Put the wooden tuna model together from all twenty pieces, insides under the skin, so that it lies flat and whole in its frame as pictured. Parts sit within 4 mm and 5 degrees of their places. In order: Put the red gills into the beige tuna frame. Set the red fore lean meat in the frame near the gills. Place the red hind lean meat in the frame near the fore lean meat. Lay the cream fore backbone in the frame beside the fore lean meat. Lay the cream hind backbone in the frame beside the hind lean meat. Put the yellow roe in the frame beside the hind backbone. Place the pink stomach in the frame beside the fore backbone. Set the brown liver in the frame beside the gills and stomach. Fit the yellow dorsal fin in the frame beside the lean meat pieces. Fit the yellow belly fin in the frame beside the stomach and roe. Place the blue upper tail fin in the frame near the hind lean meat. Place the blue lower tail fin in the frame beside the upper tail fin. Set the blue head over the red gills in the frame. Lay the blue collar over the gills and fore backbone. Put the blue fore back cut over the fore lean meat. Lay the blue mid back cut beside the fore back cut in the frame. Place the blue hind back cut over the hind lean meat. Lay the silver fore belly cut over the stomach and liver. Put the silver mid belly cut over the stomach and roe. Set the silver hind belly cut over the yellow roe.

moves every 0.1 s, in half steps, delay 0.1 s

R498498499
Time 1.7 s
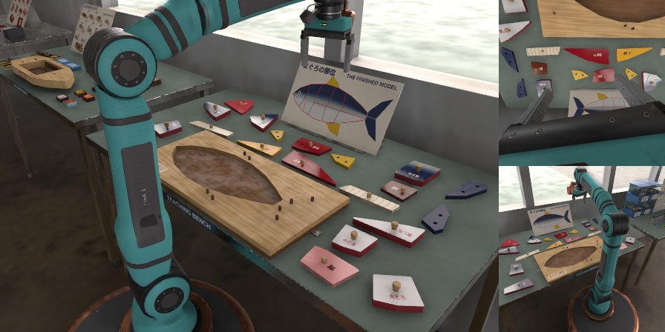C530 R548585527500600500417500555110

B495501500
B483505500
B467510500
B455514500
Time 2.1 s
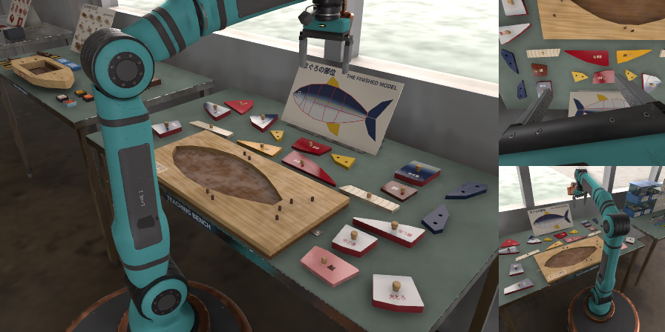C530 R543586523499600500417500555110

B449515500
B451514500
B460511501
B475507501
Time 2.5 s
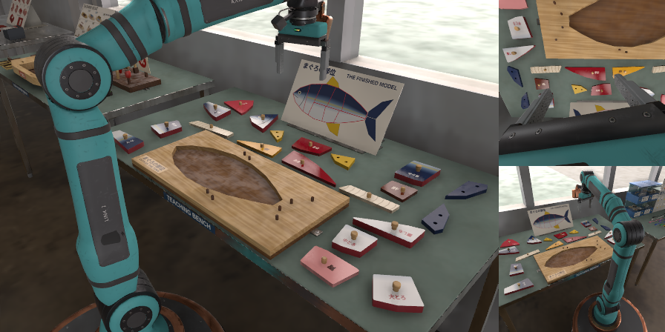C530 R528585510500600500417500555110

hold
hold
hold
hold
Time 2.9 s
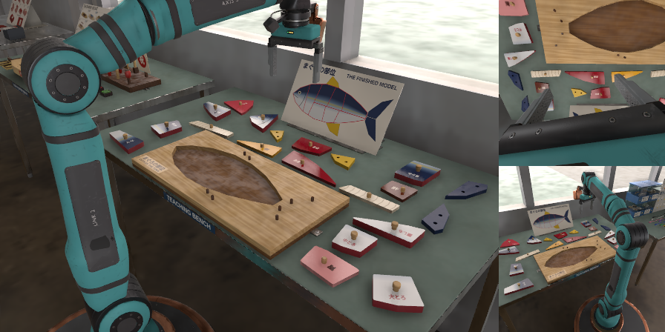C530 R526586509500600500417500555110

R493494495
hold
hold
R495502511500500500460
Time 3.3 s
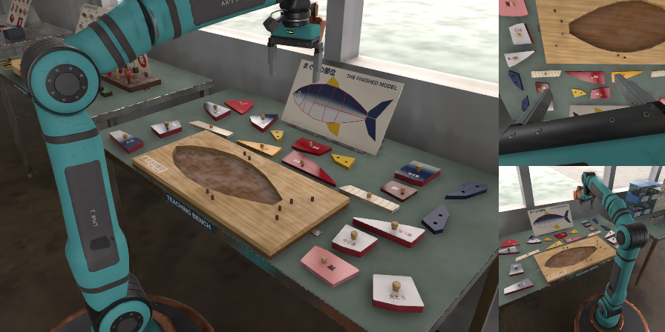C530 R525585508500600500417500555110

R491508526500500500460
R482522556500500500460
R476534586500500500460
R468546615501500498463
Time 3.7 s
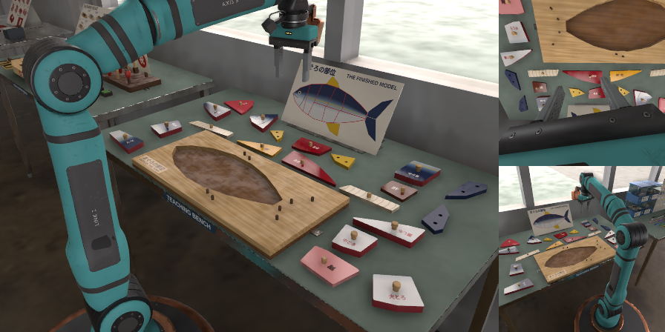C530 R524588515500600500417500555045

R463556635
R460560648
R458564652
R457562654
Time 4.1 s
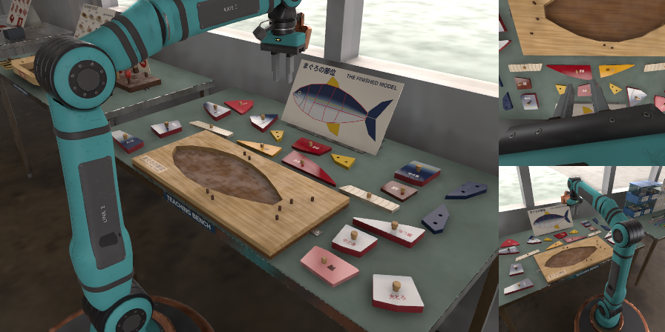C530 R519596534500600500417501555028

R457564654
R459562655
R458564656
R458564656
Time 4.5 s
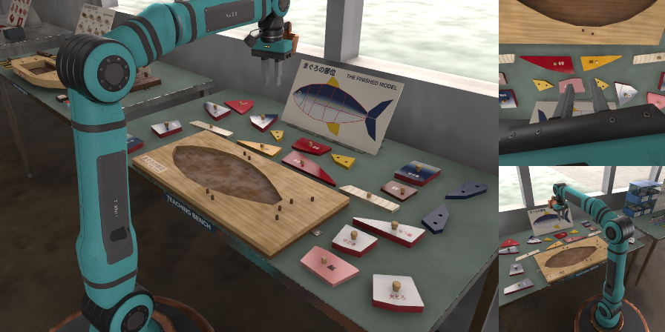C530 R512608561501600499417501555028

R457564654
R459564655502498501500
R459564655
R459562655
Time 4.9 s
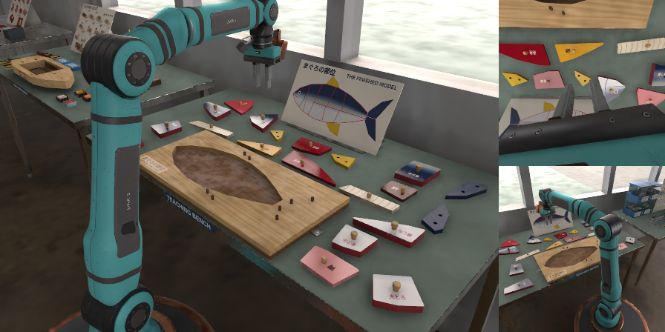C530 R507617582500600499416501555028

R459564655
R460562653
R460564653
R460564653
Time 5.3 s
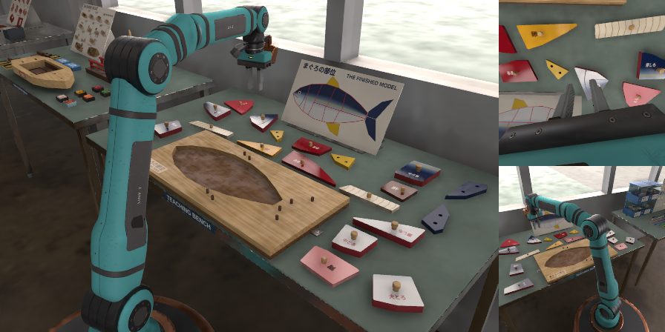C530 R501627607500600500416501554028

R460564653
R459564655
R460564653
R460564653
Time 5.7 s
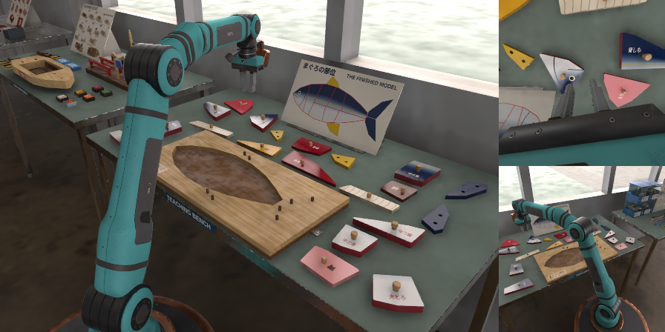C530 R494637631500600500416500554028

R461564651
R463562641
R467556625
R476544596
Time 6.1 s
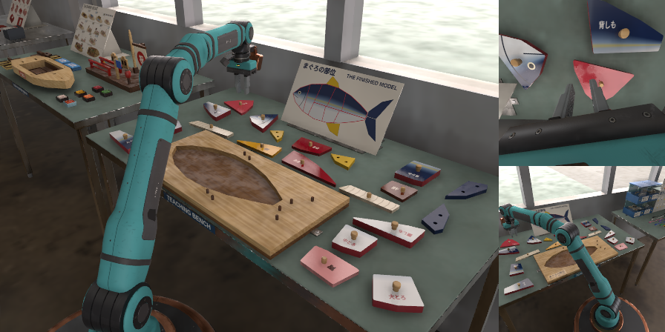C530 R488647654500600500416501554028

R482530566
R491516535
hold
hold
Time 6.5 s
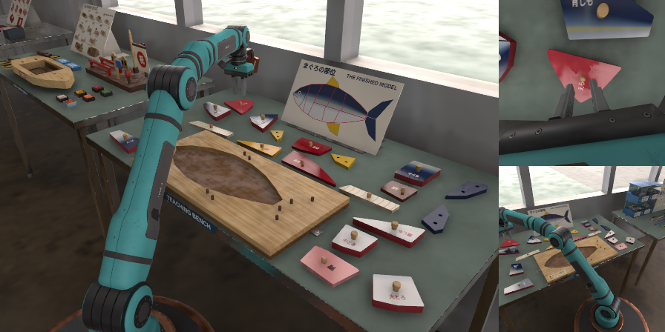C530 R486652665500600500416500554028

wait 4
R502494496
hold
hold
R502512496
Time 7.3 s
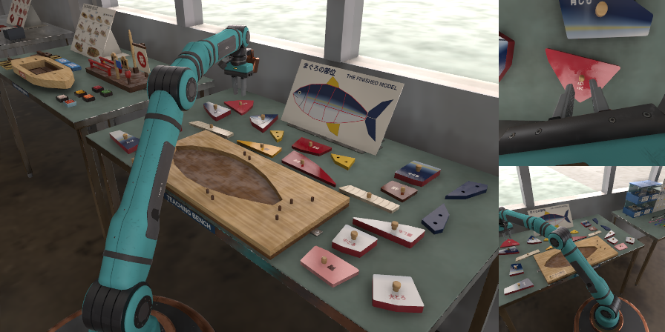C530 R486653666500600500416500554028

R503530499
R503548499
R501554498
R501544498
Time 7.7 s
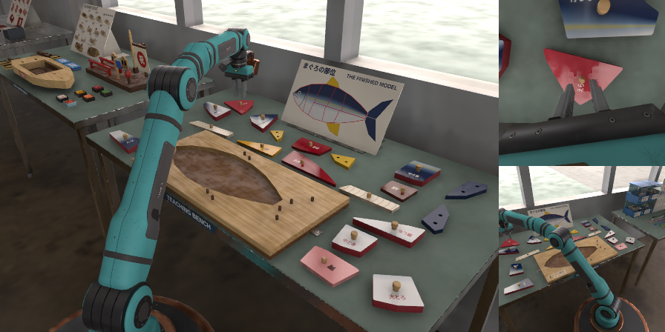C530 R486656666500600500416500554028

R500530496
R501516498
hold
hold
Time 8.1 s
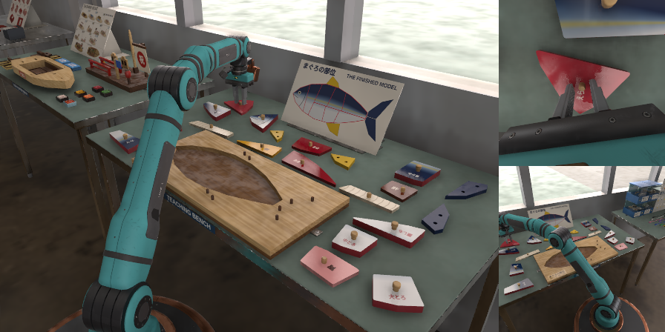C530 R486663666500600500416500554028

R499498497500500500472
hold
hold
hold
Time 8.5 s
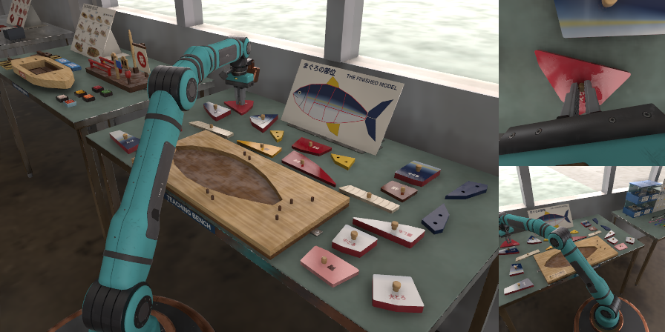C530 R486663666500600500416500554011

R502496496
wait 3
R501486498
R501472498
R501452498
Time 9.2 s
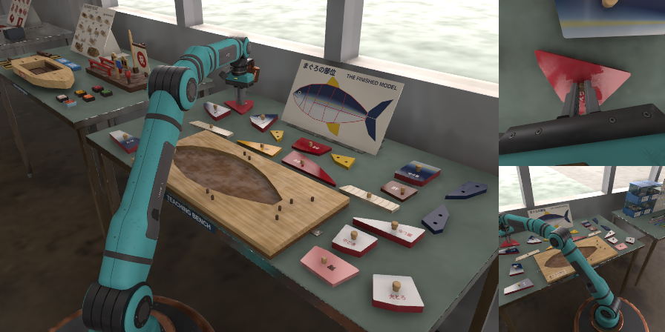C530 R486663666500600500416500554011

R500438496
R496434485500494500500
R489440469500488500500
R481454439500474500500
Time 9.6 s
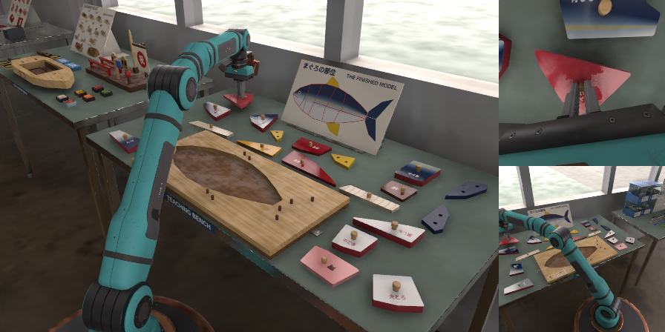C530 R486654665500600500415500553011

R470466408500462500500
R460476376500450500500
R453484353500442500500
R447490340500436500500
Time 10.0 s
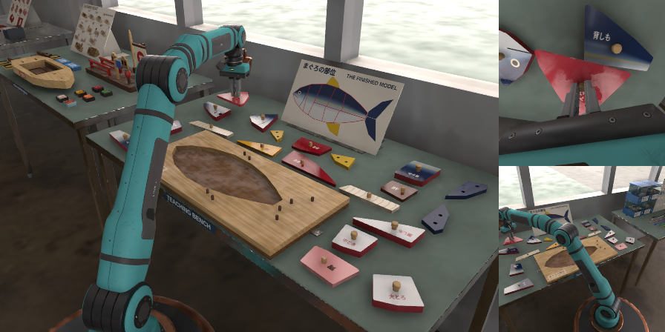C530 R481650651500600500406500535011

R445494335499432502500
R445496335499432502500
R445498335499432502500
R447498335500432500500
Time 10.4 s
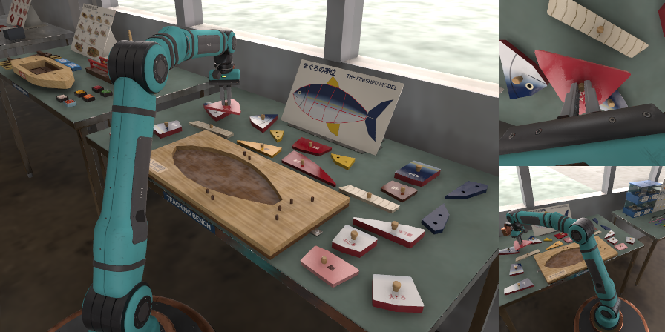C530 R473649626500600500400500499011

R446496333500432500500
R446496333500432500500
R445496335499432502500
R445496335497432501500
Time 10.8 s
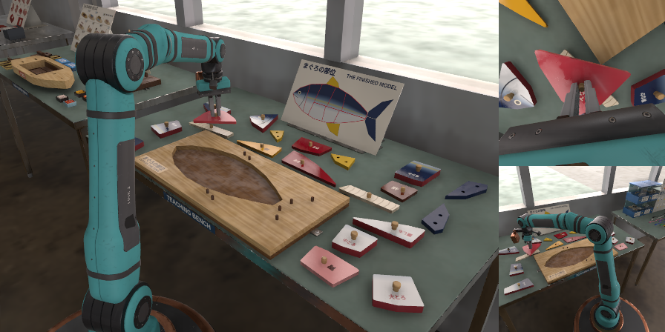C530 R464649601500600501407501463011

R447496335497432501500
R447496335498432499500
R446498337500434500500
R449504347500438500500
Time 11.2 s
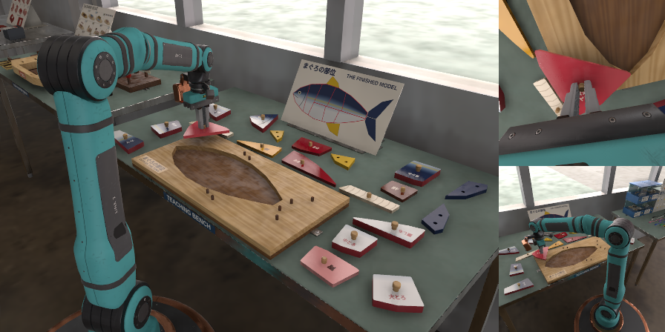C530 R456649575500600500427500432011

R454510365499444502500
R465516395497456501500
R477518427497470501500
R488518458
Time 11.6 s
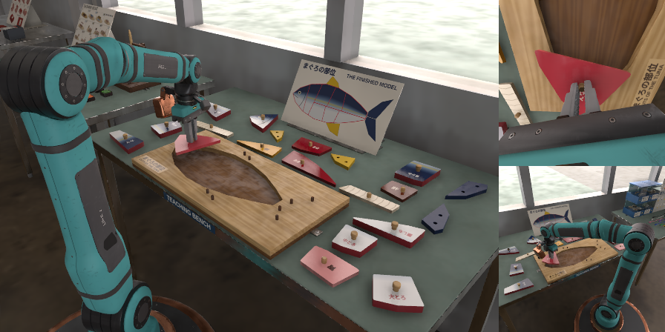C530 R449651555500600500450500413011

R494516480500492500500
hold
hold
hold
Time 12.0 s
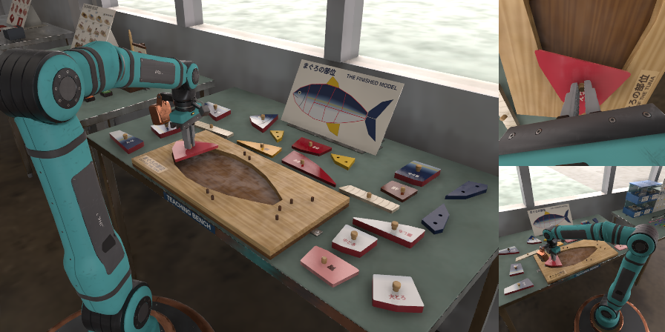C530 R448654551500600500455500411011

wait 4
R498498499
hold
hold
R501500498
R501504498
R502510501
R500512500
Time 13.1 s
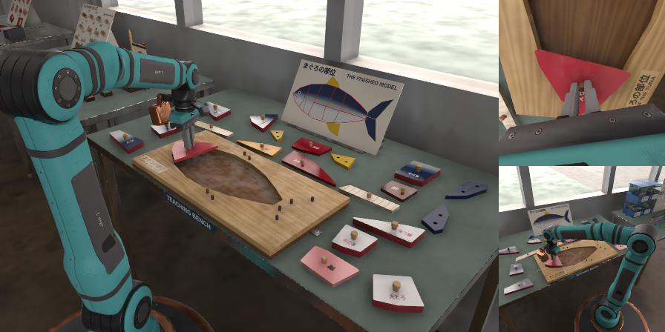C530 R448654551500600500455500411011

R500514500
R501512498
R499512497
R499512497
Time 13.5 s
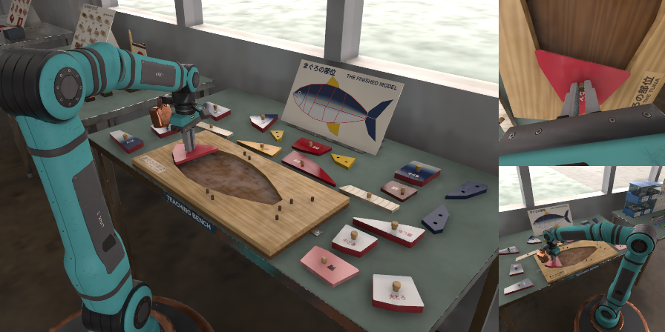C530 R448656551500600500455500411011

R498512499
R497512501
R494508504
R493506506
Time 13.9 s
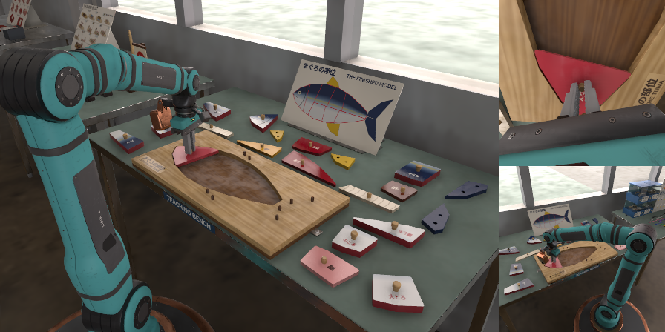C530 R448659552500600500455500411011

R493502506
R494502504
R497502501
hold
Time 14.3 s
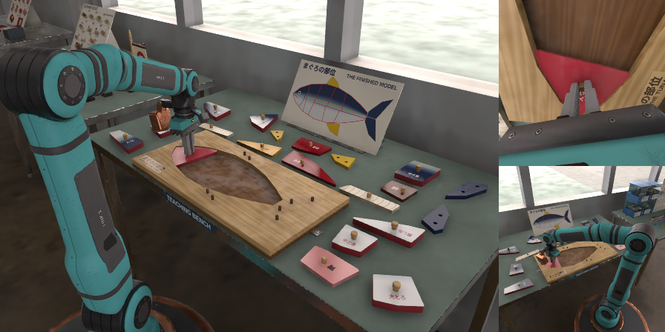C530 R447660553500600500455500411011

hold
hold
R498498499500500500517
hold
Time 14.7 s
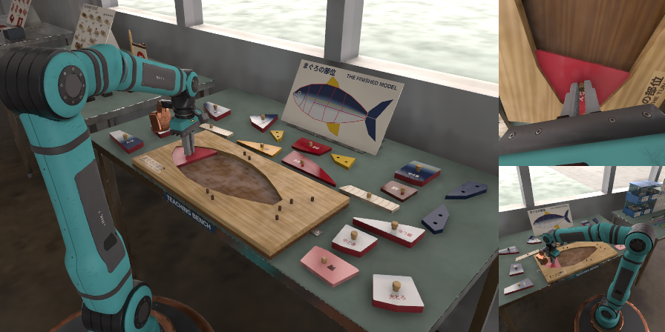C530 R447660553500600500454500411011

hold
hold
hold
R501486498
R501470498
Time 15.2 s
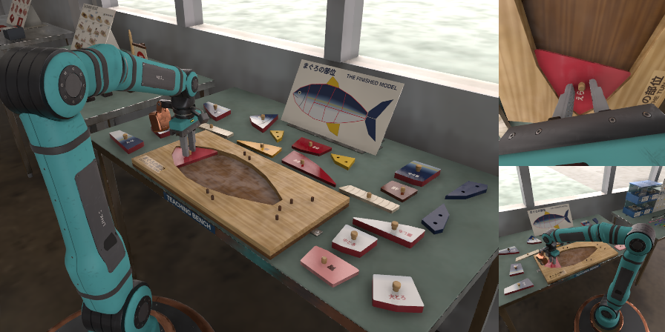C530 R447660553500600500455500411028

R509458500
R522454501500502500500
R548460505500504500500
R578470510500508500500
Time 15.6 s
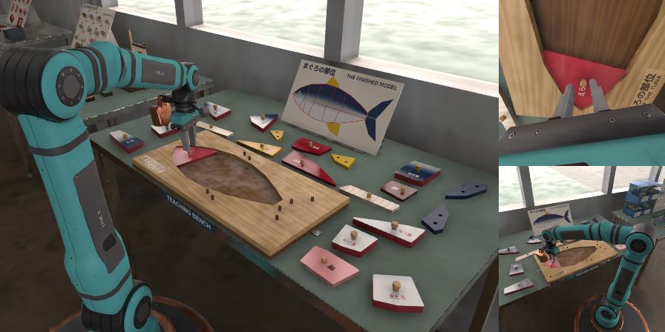C530 R448654553500600500454500411028

R609480515500510500500
R634488519500514500500
R650494521500514500500
R656496522500516500500
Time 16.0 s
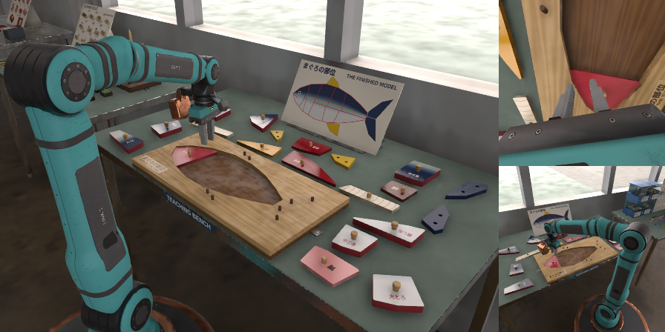C530 R465651556499600500449500414028

R661498522501514498500
R661498522501514498500
R661498522499514497500
R661498522499516497500
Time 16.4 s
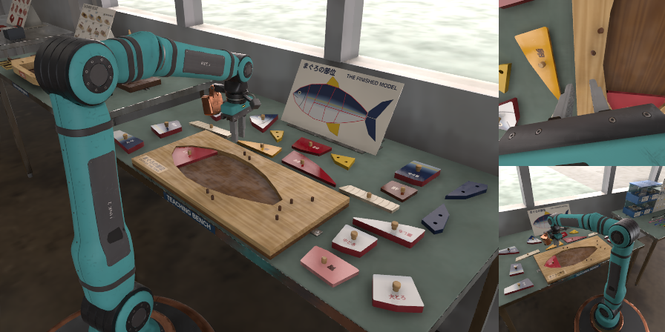C530 R490651559499600500443500418028

R661498522499516497500
R661498522501516498500
R661500522501514498500
R660500523501514498500
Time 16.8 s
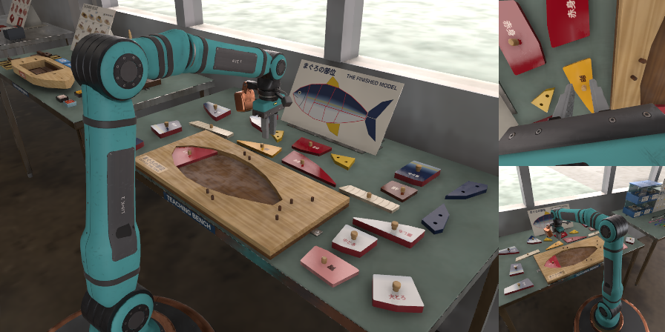C530 R515651563499600500436499423028

R652502522501514498500
R639502521501514498500
R611502515
R580502511499508497500
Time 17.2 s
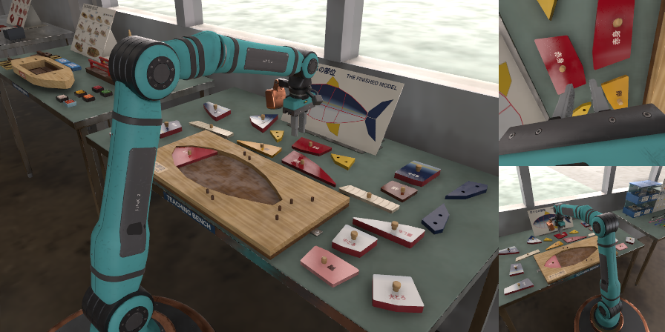C530 R538652567499600500430500428028

R546502505
hold
R506498501
hold
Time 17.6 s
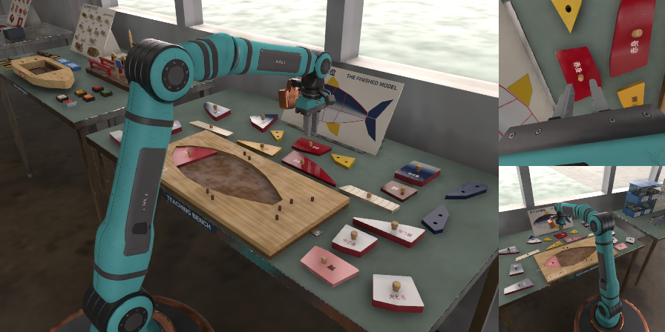C530 R546653568500600500428500430028

R499496502500500500500
hold
R498498499
R498510499
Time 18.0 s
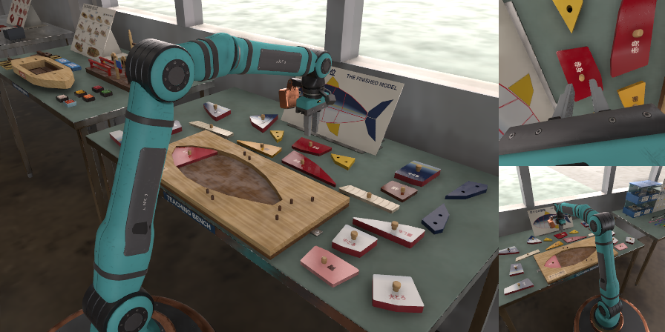C530 R547652568500600500428500430028

R498526499
R497544501
R497554501
R498550499
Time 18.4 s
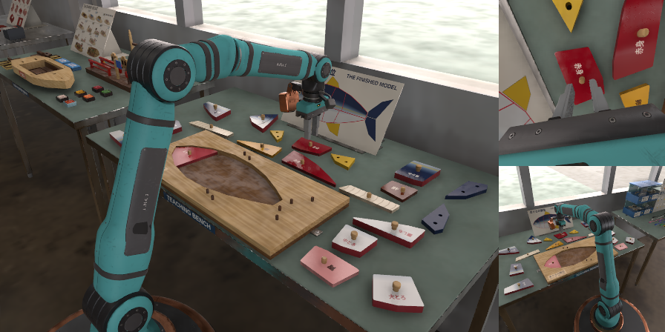C530 R547657568500600500428500430028

R498538499
R498522499
hold
hold
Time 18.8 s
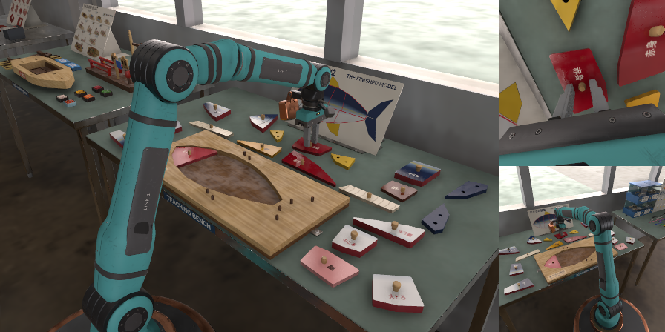C530 R547663568500600500428500430028

R498498499500500500472
hold
hold
hold
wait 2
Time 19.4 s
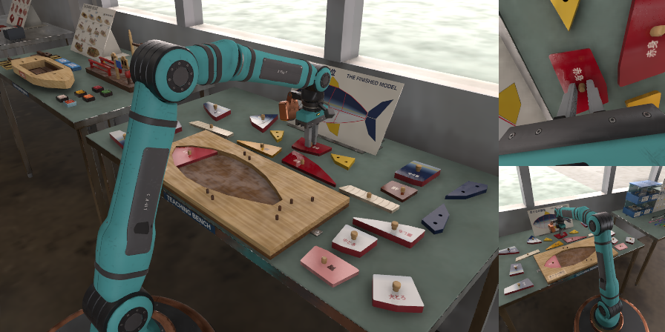C530 R547663568500600500428500430011

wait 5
R496496498
hold
hold
hold
R497486501
R497474501
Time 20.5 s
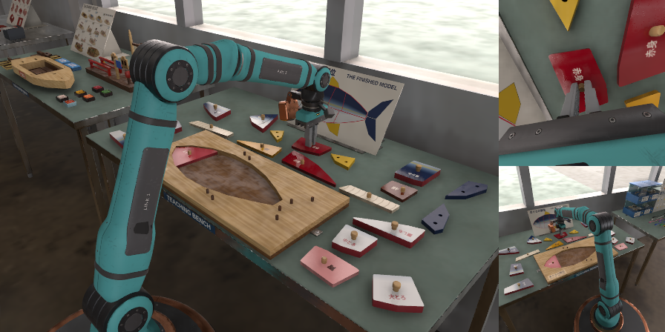C530 R546663568500600500428500430011

R498454499
R496440498500502500500
R491436496500508500500
R482440492500520500500
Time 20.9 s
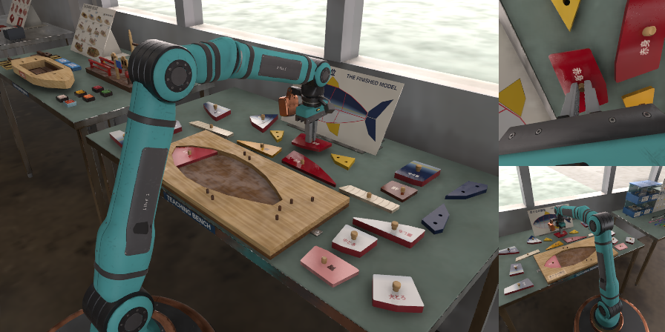C530 R546657568500600500428499431011

R464454487500542500500
R448466480500564500500
R429480473501588498500
R418488469501602498500
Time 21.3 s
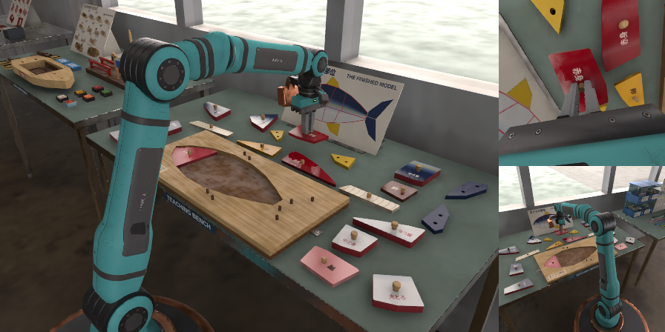C530 R542651567500600500417499444011

R410492467501612498500
R406494466500616500500
R407496464500618500500
R407496464502618501500
